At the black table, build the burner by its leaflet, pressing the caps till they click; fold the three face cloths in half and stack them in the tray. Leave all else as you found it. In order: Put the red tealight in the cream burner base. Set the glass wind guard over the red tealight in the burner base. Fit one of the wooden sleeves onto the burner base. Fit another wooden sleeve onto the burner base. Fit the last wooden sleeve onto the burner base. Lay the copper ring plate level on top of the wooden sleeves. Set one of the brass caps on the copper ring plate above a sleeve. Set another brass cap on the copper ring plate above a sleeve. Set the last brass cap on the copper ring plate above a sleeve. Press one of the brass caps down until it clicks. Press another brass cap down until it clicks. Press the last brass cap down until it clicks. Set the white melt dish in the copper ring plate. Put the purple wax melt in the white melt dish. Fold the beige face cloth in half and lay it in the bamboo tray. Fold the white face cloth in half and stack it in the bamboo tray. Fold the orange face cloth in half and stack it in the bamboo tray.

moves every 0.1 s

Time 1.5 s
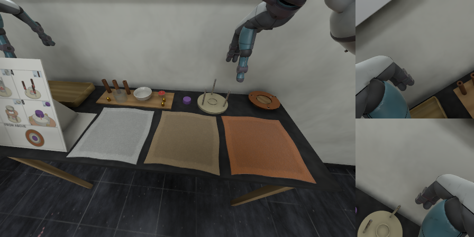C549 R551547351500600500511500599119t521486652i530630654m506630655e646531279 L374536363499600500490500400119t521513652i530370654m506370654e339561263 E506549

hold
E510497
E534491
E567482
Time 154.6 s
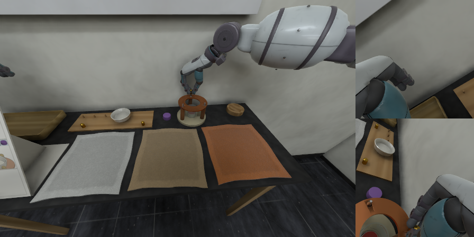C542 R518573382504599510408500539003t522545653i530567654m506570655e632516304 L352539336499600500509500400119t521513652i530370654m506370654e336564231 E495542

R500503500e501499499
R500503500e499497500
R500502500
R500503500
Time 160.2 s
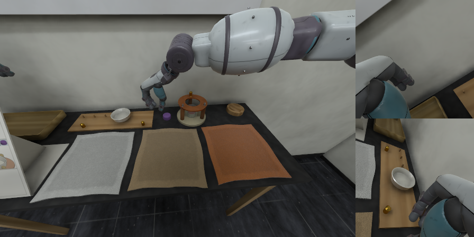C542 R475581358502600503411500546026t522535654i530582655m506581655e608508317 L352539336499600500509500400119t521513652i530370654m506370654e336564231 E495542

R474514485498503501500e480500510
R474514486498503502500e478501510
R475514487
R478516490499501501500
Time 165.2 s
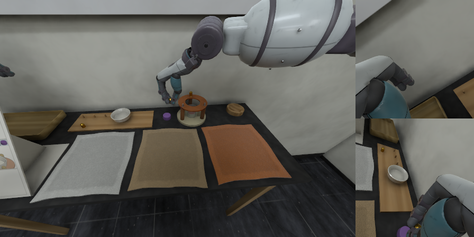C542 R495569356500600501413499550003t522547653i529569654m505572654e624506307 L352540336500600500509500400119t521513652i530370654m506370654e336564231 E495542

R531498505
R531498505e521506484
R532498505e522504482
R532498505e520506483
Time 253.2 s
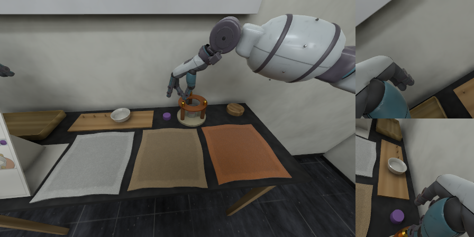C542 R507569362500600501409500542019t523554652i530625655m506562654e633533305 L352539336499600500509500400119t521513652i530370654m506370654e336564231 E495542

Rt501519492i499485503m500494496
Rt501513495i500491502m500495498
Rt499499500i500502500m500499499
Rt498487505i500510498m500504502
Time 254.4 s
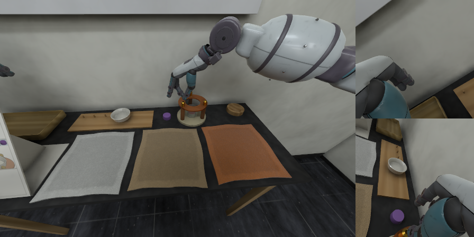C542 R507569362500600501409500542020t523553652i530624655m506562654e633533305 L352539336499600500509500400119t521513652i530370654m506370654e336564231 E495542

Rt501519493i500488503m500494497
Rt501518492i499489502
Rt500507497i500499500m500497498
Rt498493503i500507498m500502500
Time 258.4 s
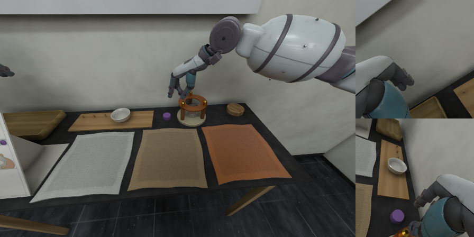C542 R507569362500600501409500542013t523558651i530622656m506561653e633533305 L352539336499600500509500400119t521513652i530370654m506370654e336564231 E495542

hold
hold
Rt500507497i500494501m501498498
Rt501517493i499487503m501495497
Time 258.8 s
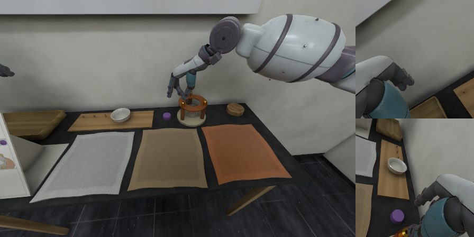C542 R507569362500600501409500542014t523557651i530621656m506562653e633533305 L352539336499600500509500400119t521513652i530370654m506370654e336564231 E495542

Rt501519492i499487503m501494497
Rt500508497i500496501m500496499
Rt498493503i500505499m500501501
Rt497484506i500512497m499504502
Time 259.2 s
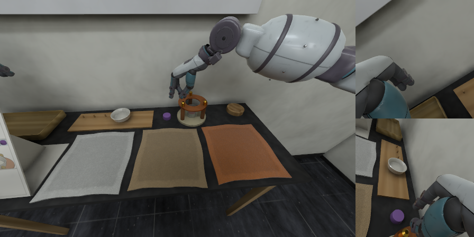C542 R507569362500600501409500542002t524565648i529616657m506559652e633533305 L352539336499600500509500400119t521513652i530370654m506370654e336564231 E495542

Rt497485505i500512497
hold
Rm500502501
Rt499498501
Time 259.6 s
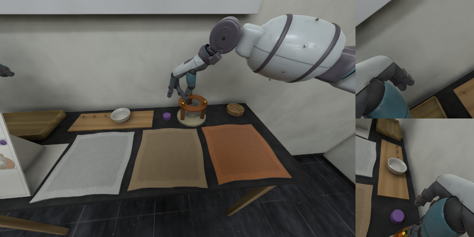C542 R507569362500600501409500542019t522553652i529623656m506562654e633533305 L352539336499600500509500400119t521513652i530370654m506370654e336564231 E495542

Rt500506498i500497501m501498499
Rt501516494i500490502m501495497
Rt502519491i500487502m501494496
Rt500509497i500497501m500496498
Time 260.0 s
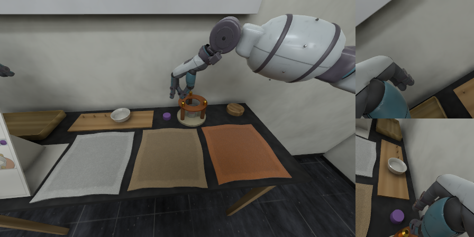C542 R507569362500600501409500542000t525567646i529608659m507559652e633533305 L352539336499600500509500400119t521513652i530370654m506370654e336564231 E495542

Rt498495502i500510498m499500500
Rt497484506i501517496m499504502
hold
hold
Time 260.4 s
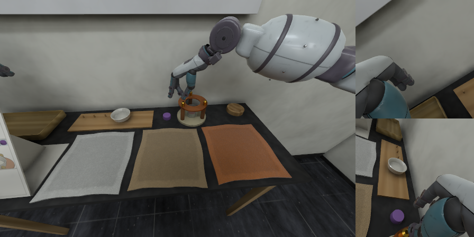C542 R507569362500600501409500542015t523555651i530619657m506562653e633533305 L352539336499600500509500400119t521513652i530370654m506370654e336564231 E495542

hold
Rt500503499i500503499m500499500
Rt501513495i500497500m501496498
Rt502520492i500491502m501494497
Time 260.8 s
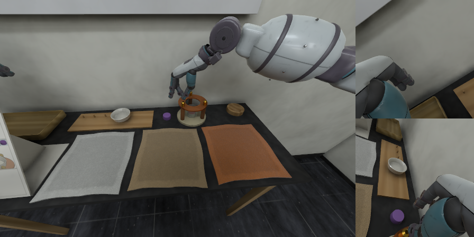C542 R507569362500600501409500542008t523560650i530614658m506562653e633533305 L352539336499600500509500400119t521513652i530370654m506370654e336564231 E495542

Rt501516493
Rt499502499i500503499m500498499
Rt498489505i500510498m500502502
Rt497483507i500515497m499505503
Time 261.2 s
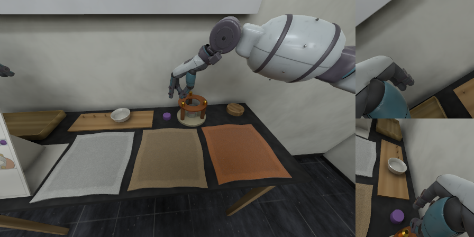C542 R507569362500600501409500542004t524564648i530618657m506559652e633533305 L352539336499600500509500400119t521513652i530370654m506370654e336564231 E495542

hold
Rm500503501
hold
Rt500504498i500498500m500499499
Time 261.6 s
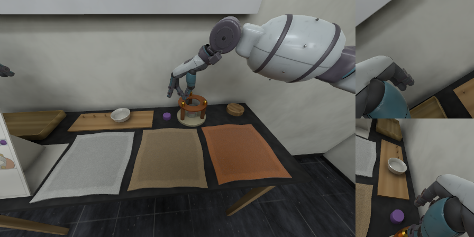C542 R507569362500600501409500542019t522554652i530623656m506563654e633533305 L352539336499600500509500400119t521513652i530370654m506370654e336564231 E495542

Rt501513495i500492502m500496498
Rt502519492i500488503m500494497
Rt500512496i500496501m501495498
Rt499499500i500503499m500499499
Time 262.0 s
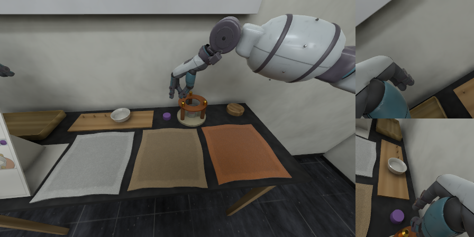C542 R507569362500600501409500542000t524569646i530613658m506558652e633533305 L352539336499600500509500400119t521513652i530370654m506370654e336564231 E495542

Rt499502499i500498500m500498499
Rt499500499i500499500m500499499
Rt498494503i500507499m500502501
Rt499494503i500510498m500502501
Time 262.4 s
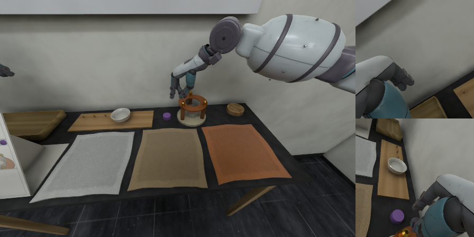C542 R507569362500600501409500542000t524567647i529612658m506558651e633533305 L352539336499600500509500400119t521513652i530370654m506370654e336564231 E495542

Rt498488505i500513497m500504502
Rt498487504i500512497m500505502
Rt498489504
hold
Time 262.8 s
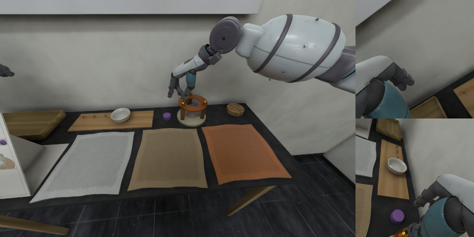C542 R507569362500600501409500542016t523555652i529622656m506562653e633533305 L352539336499600500509500400119t521513652i530370654m506370654e336564231 E495542

hold
Rt499502499i500501500m500499500
Rt500512495i500494501m500496498
Rt502520491i500487502m500493497
Rt501514494i500492502m500495498
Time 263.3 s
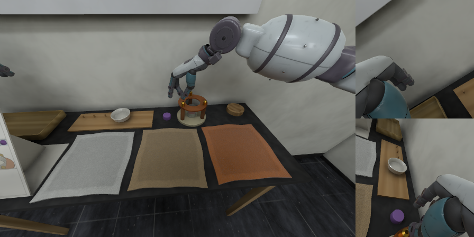C542 R507569362500600501409500542005t524563649i529616657m506561653e633533305 L352539336499600500509500400119t521513652i530370654m506370654e336564231 E495542

Rt499500500i500502500m500499500
Rt499497502i500502500m501500500
Rt500503499i500495501m500498499
Rt499501499i500497500m500500499
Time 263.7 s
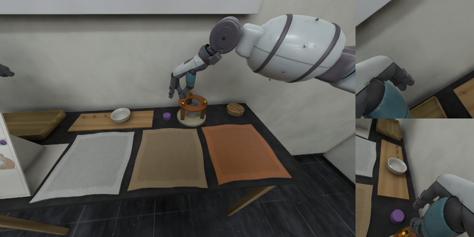C542 R507569362500600501409500542000t524568647i529614658m506558652e633533305 L352539336499600500509500400119t521513652i530370654m506370654e336564231 E495542

Rt498493503i500505499m500502501
Rt499496501i500505499m500501500
Rt499501500i500502500m500499500
Rt499496502i500502500m500501501
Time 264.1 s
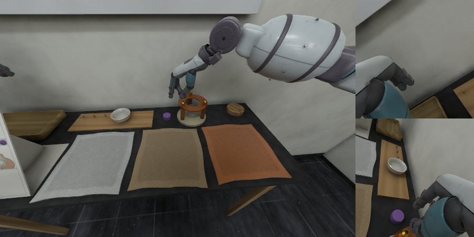C542 R507569362500600501409500542000t524567647i529615658m506558651e633533305 L352539336499600500509500400119t521513652i530370654m506370654e336564231 E495542

Rt498489504i500508498m500504502
Rt498486505i500511497m500505502
hold
hold
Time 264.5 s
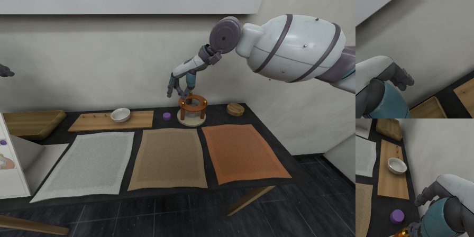C542 R507569362500600501409500542017t523556651i529624655m506562653e633533305 L352539336499600500509500400119t521513652i530370654m506370654e336564231 E495542

hold
Rt500507497i500494502m500498499
Rt501516493i500487503m500494497
Rt501519492i500485503m500493497
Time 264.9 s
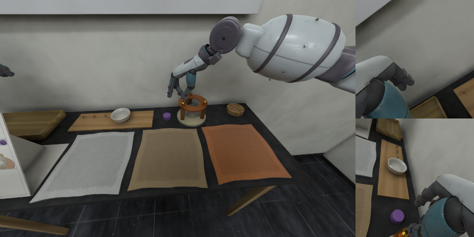C542 R507569362500600501409500542010t524560650i529619657m506562653e633533305 L352539336499600500509500400119t521513652i530370654m506370654e336564231 E495542

Rt500511496i500492502m500495498
Rt499497501i500503499m500501500
Rt499498501i500501500m501500500
Rt500503498i500497500m500499499
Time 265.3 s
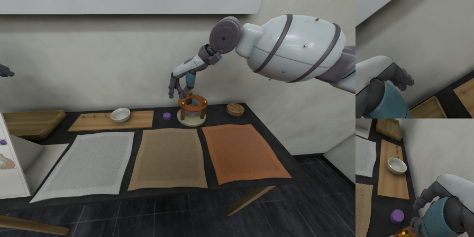C542 R507569362500600501409500542000t524568646i529614657m506558651e633533305 L352539336499600500509500400119t521513652i530370654m506370654e336564231 E495542

Rt500502499i500497501
Rt498495503i500504500m500501501
Rt498493503i500506499m500502501
Rt500502499i500497500m500499500
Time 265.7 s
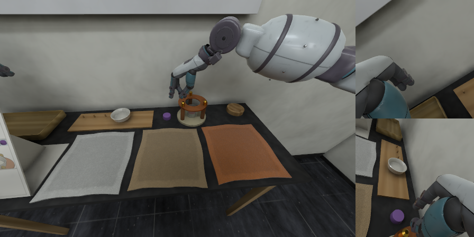C542 R507569362500600501409500542000t524567647i529614658m506558651e633533305 L352539336499600500509500400119t521513652i530370654m506370654e336564231 E495542

Rt499501499i500499500m500500499
Rt498494502i500507498m500502501
Rt499497502i500507499m500501501
Rt499495502i500508498m500502501
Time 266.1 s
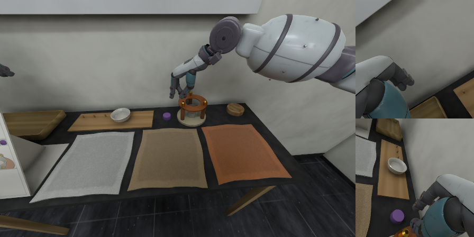C542 R507569362500600501409500542000t524566647i529611658m506558651e633533305 L352539336499600500509500400119t521513652i530370654m506370654e336564231 E495542

Rt498490504i501510498m500504502
Rt498486505i501512497m500505502
hold
hold
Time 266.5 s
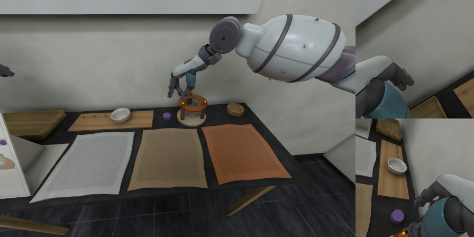C542 R507569362500600501409500542013t524558650i530621656m506561653e633533305 L352539336499600500509500400119t521513652i530370654m506370654e336564231 E495542

hold
Rt499504499i500499500m500499500
Rt500514495i500493502m500496499
Rt501520492i499489502m500494497
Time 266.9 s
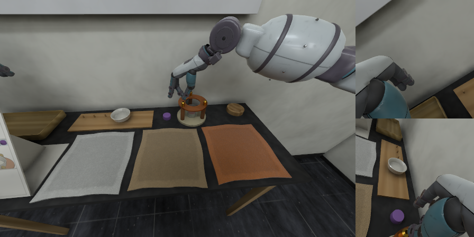C542 R507569362500600501409500542015t523555652i530619657m506562654e633533305 L352539336499600500509500400119t521513652i530370654m506370654e336564231 E495542

Rt501512495i500495501m500495498
Rt499498500i500504499m500499499
Rt498489504i500508498m500503501
Rt498483505i500499500m500509502
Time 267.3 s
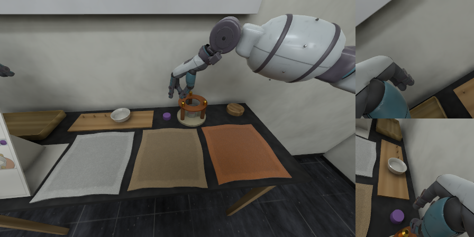C542 R507569362500600501409500542003t524564648i530617657m506559652e633533305 L352539336499600500509500400119t521513652i530370654m506370654e336564231 E495542

Rt498478505i500487501m499519504
Rt498467504i500474498m500523502
Rt499474502i500481498m500522500
Ri500490498
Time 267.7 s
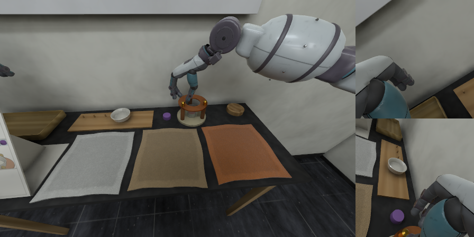C542 R507569362500600501409500542031t522537653i529597657m506580655e633533305 L352539336499600500509500400119t521513652i530370654m506370654e336564231 E495542

Ri500496499m500507500
hold
Rt500499500
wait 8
Rt500503500i500496500m500497500
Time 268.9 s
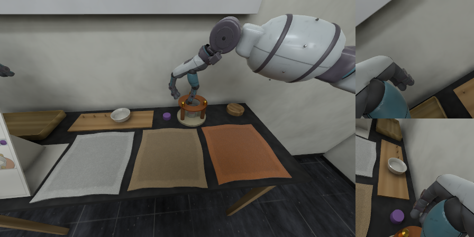C542 R507569362500600501409500542043t521527653i529590655m506590654e633533305 L352539336499600500509500400119t521513652i530370654m506370654e336564231 E495542

Rt500505500i500494500m500495500
Ri500494500
Rt500504500i500494500m500495500
Rt500503500i500494500m500495500
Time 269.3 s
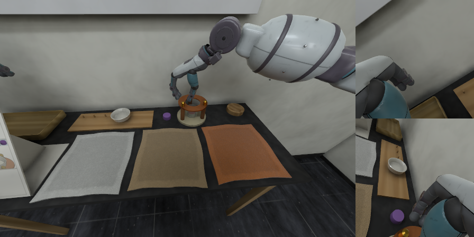C542 R507569362500600501409500542032t522531653i529583655m506585654e633533305 L352539336499600500509500400119t521513652i530370654m506370654e336564231 E495542

Rt500503500i500494500m500495500
Rt500504500i500494500m500495500
Rt500504500i500494500m500495500
Rt500504500i500493500m500495500
